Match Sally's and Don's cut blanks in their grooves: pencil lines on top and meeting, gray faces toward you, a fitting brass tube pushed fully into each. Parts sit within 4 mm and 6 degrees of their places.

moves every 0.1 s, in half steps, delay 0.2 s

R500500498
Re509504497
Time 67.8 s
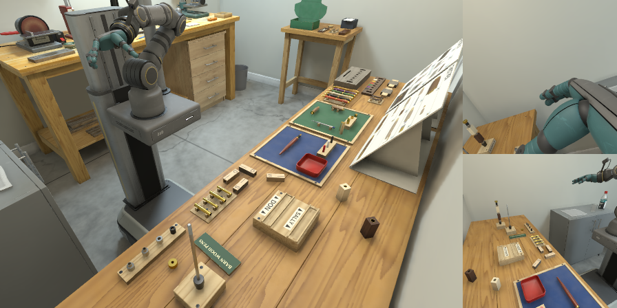C538 R431551412551536422416500446081t513490603i518589604m503590605e443553539

Re526510492
Re539516486
R503502496e544518483
R512510492504496501500e527506486
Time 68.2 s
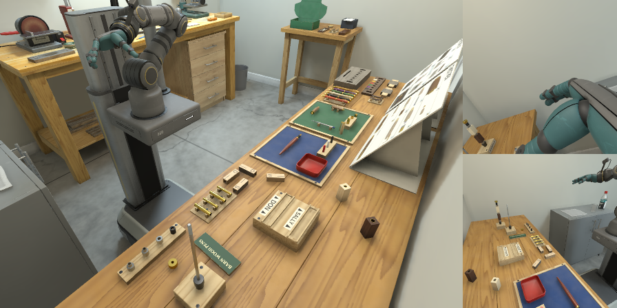C538 R431551412551536422416500446081t513490603i518589604m503590605e446554538

R523522486506490499500e502488490
R543540475512482500500
R560556468518474501500
R575568464522466504500
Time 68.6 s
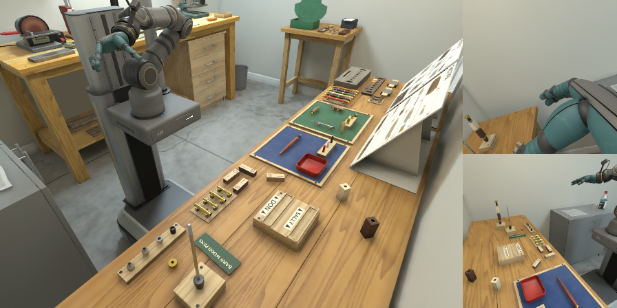C538 R436555410556539427420503440081t513490603i518589604m503590605e448553536

R583576464524462504500e436420457
R585582468525460506500e443422441
R586586470525458506500e446424426
R585586476527456509500e440424411
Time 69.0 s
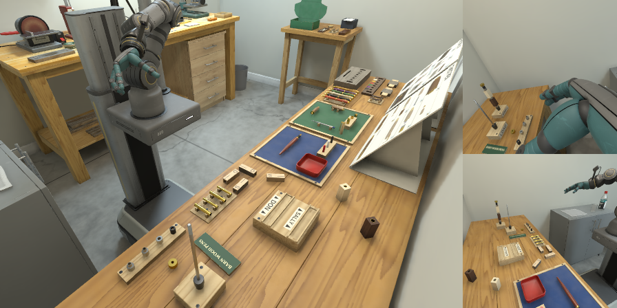C538 R449567405567549444433509427081t513490603i518589604m503590605e438540529

R585588480527454509500e441428394
R578584485525454510500
R567578489522458512500
R550562492516466511500
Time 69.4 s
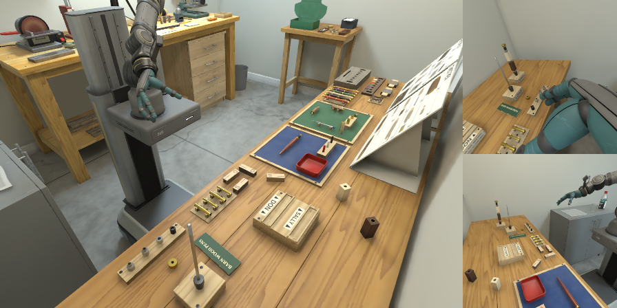C538 R465584402576560476456520412081t513490603i518589604m503590605e428528512

R536544494513474508500
R521524498
hold
hold
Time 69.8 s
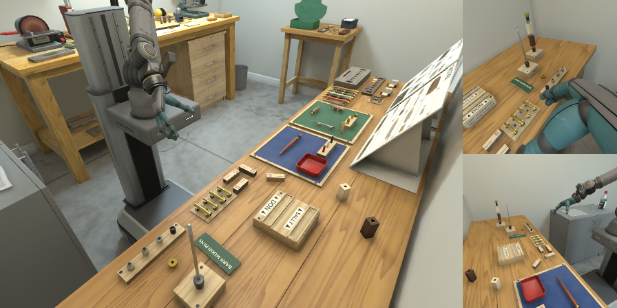C538 R471592402575565491468525409081t513490603i518589604m503590605e424524500

hold
R500500498
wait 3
R501500496
hold
hold
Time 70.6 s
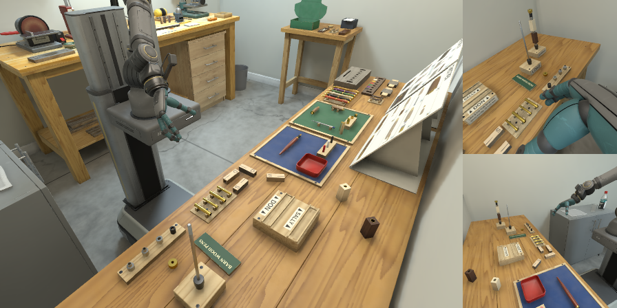C538 R471592402575565491468525409081t513490603i518589604m503590605e424524499

hold
hold
B507498500
B520495500
B534492500
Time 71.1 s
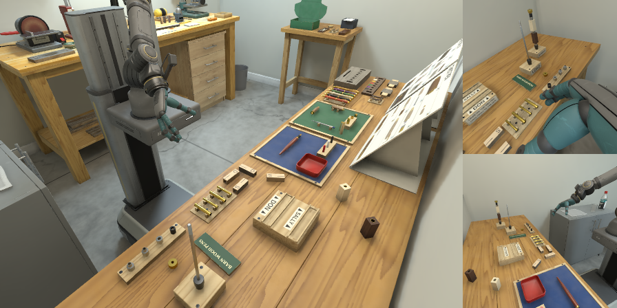C538 R471592401575565491468525409081t513490603i518589604m503590605e424524498

B546490500
B554488499
B557487499
B555487500
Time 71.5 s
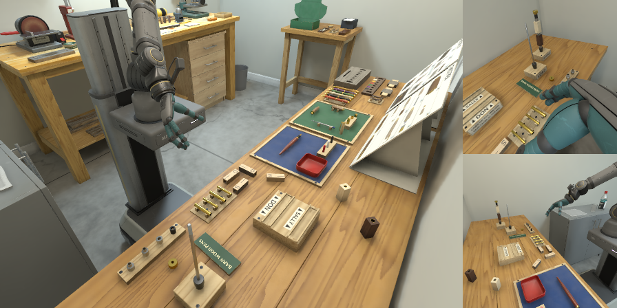C538 R483592386575565491468525409081t513490603i518589604m503590605e436524483

B549489500
B539491499
B525494499
B511497500
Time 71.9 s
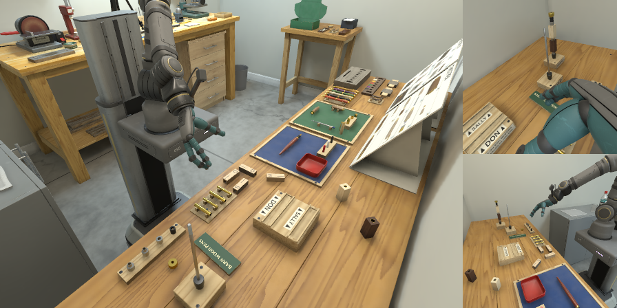C538 R496592370575565491468525409081t513490603i518589604m503590605e449524467

hold
hold
hold
hold
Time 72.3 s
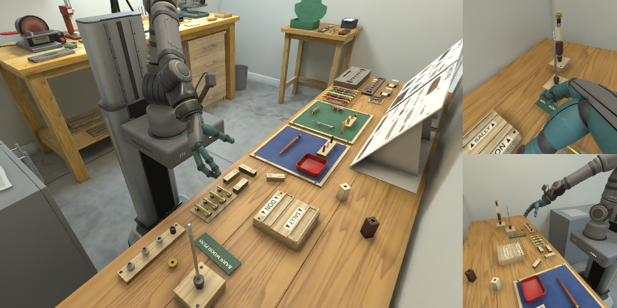C538 R498592367575565491468525409081t513490603i518589604m503590605e451524464

hold
Ri499500500m500494500
Ri497500500m500472495
Ri496500500m501453477
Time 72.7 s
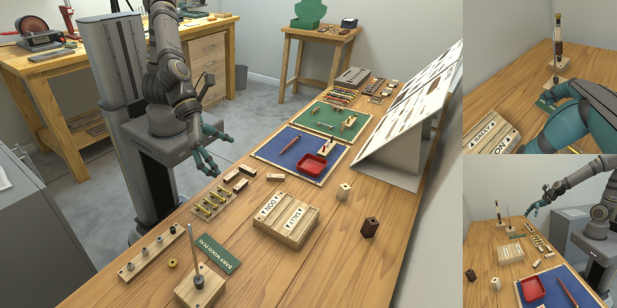C538 R498592367575565491468525409081t513490603i517589604m503585605e451524464

Ri496500500m502457464
Rm503477467
Rm501493481
Rm500498493
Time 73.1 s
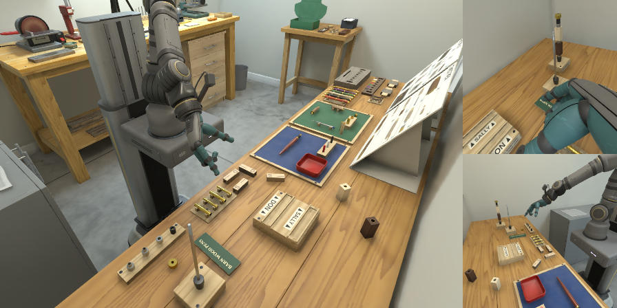C538 R498592367575565491468525409061t513490603i513588604m505538572e451524464

Rm500499495
R502500498500502500500t500502501i500497501
R506506501494510497500t500508501i500492501
R509512506489520496500t500512501i500488501
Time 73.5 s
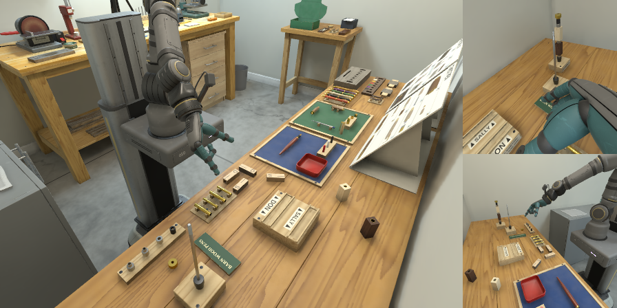C538 R498592367575565491468525409059t513490603i513587605m505536563e451524464

R514520511485532493500t500512501i500490500
R516524513483540493500e471496493
R519530518483546491500t500505499i500494499e474494477
R523534522482552489500t500503498i500490499
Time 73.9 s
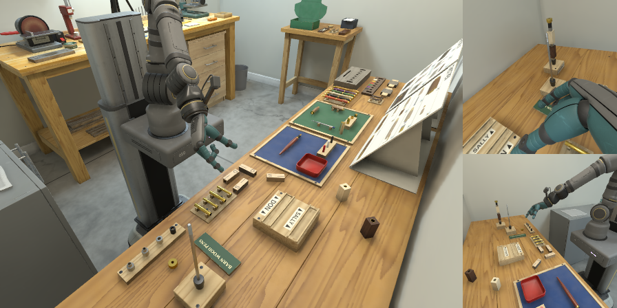C538 R501595368574560470451518415038t513504606i513573606m505536562e449524466

R521538530484558485500t500507499i500489500
R516540537489564484500t500509500i500495500
R509544544493566481500t500511500i500495500
R504544545500566478500t500501500
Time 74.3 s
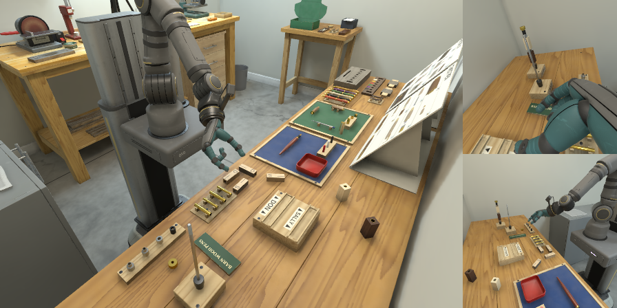C538 R504602373563550441426518435026t513512605i513563605m505536562e448523457

R505544541506564475500t500499500i500499500
R510542538513562474500t500503500i500499500
R515542533520560477500t500504500i500497500
R517542531530556481500t500501500i500499500
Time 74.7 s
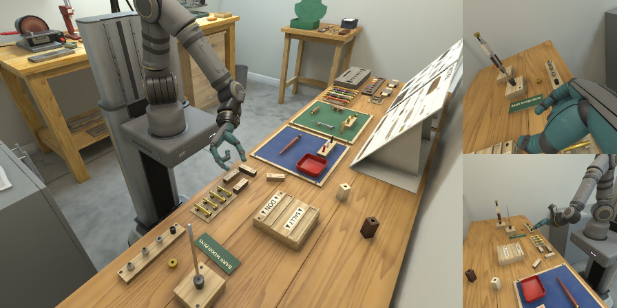C538 R504608379547545424412530464023t513513605i513561605m505536562e454525441

R518542527537554484500t500501500i500499500
R518538525544550491500t500502500i500501500
R517534521547548500500
R515530517551544509500
